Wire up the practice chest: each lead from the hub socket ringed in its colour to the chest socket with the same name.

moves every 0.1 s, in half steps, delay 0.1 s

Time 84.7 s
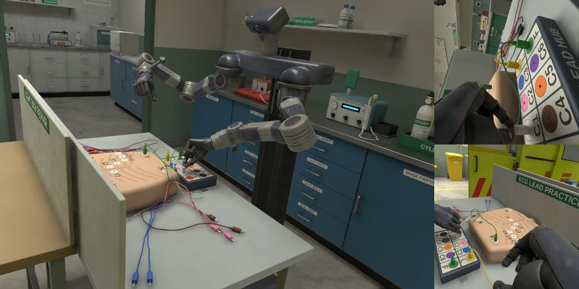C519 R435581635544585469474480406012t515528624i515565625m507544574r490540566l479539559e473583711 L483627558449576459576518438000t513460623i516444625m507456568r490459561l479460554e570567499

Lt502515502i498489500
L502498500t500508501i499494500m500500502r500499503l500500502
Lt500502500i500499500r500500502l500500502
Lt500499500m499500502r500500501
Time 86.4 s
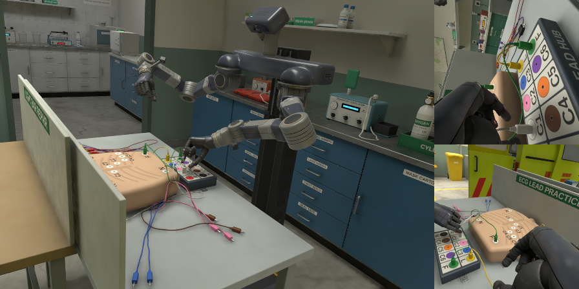C519 R435581635544585469474480406012t515528624i515565625m507544574r490540566l479539559e473583711 L484624559450576459576517438015t515474625i516432625m506457574r490460566l479461560e569565499

L502430489519462482500
L489442474527446479500
L477456455533436480500e469466508
L470470440537434483500e488484502
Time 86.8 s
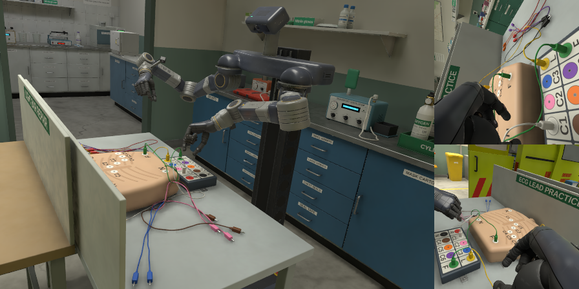C519 R435581636544585469474479406012t515528624i515565625m507544574r490540566l479539559e473583711 L484609555474588460594513469017t515475625i516431625m506457574r490460566l479461560e561550500

L466480427539436489500e506504497
L462486416539438493500e511516496
L461490410536440499500e513518495
L460494404533444504500e509524496
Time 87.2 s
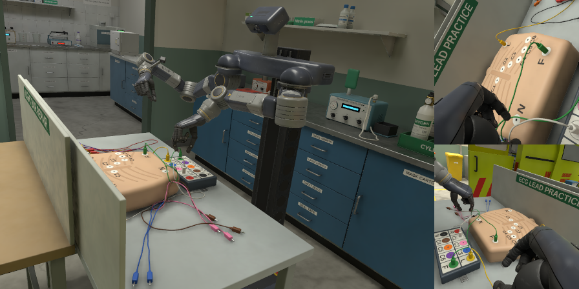C519 R435581635544585469474479406012t515528624i515565625m507544574r490540566l479539559e473583711 L478605541496598479599507514017t515475625i516431625m506457574r490460566l479461560e562552500

L457496400532448506500e506526499
L456496398528448509500e500524500
L459500400527448513500e494528503
L459502400525450516500e491530504
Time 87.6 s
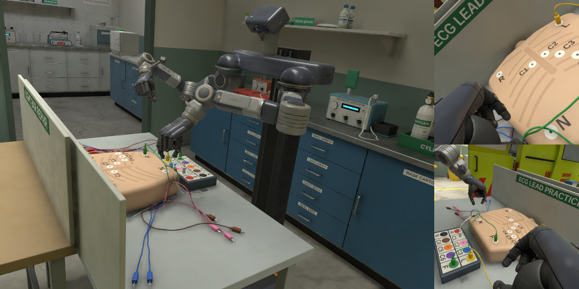C519 R435581635544585469474479406012t515528624i515565625m507544574r490540566l479539559e473583711 L466604518495600504581501559017t515475625i516431625m506457574r490460566l479461560e563558499

L461508401524448518500e489528504
L464512407522444522500e487528505
L465514413521440527500
L469522420520438531500
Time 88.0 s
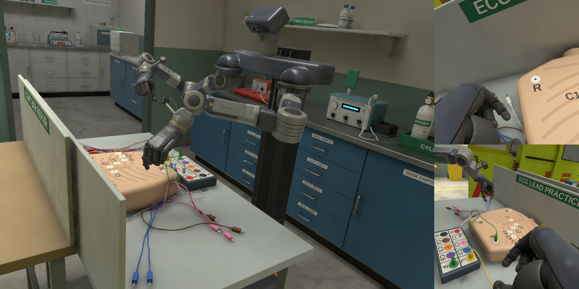C519 R435581635544585469474480406012t515528624i515565625m507544574r490540566l479539559e473584711 L456606497476595518551497586017t515475625i516431625m506457574r490460566l479461560e561565500

L475532429516436534500
L479542441513434534500e481546516
L481552453509432537500e475548521
L480562461505434538500e467556529
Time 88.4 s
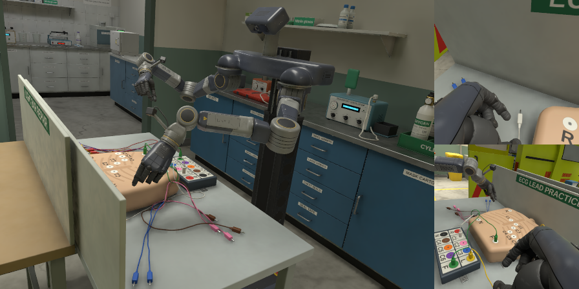C519 R435581635544585469474480406012t515528624i515565625m507544574r490540566l479539559e473583711 L449614482446584510505492600017t515475625i516431625m506457574r490460566l479461560e557575504

L482572471500446531500e462558534
L482576479498464521500e462546534
L485568486498480513500e469534528
L490554492e475520521
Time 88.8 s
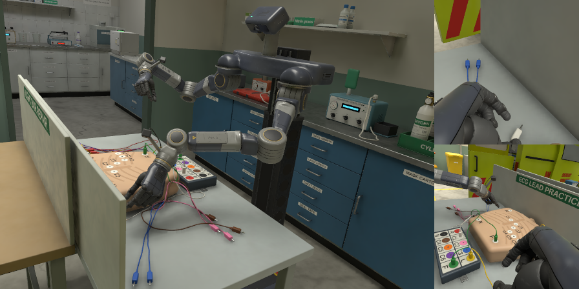C519 R435581635544585469474480406012t515528624i515565625m507544574r490540566l479539559e473583711 L445627475431572490474488596017t515475625i516431625m506457574r490460566l479461560e551583509

L495534497
L500514500
hold
hold
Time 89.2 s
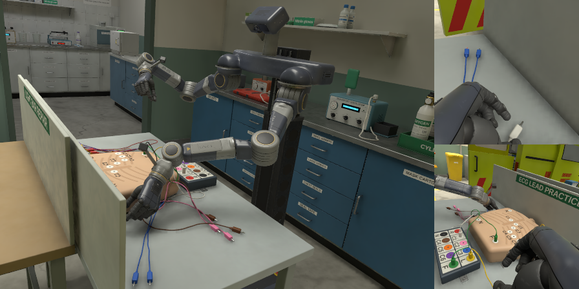C519 R435581636544585469474479406012t515528624i515565625m507544574r490540566l479539559e473583711 L443636474430570488471488595017t515475625i516431625m506457574r490460566l479461560e548587512

hold
hold
L496508499500502500500
L491516498500506500500
L492522500500508500500
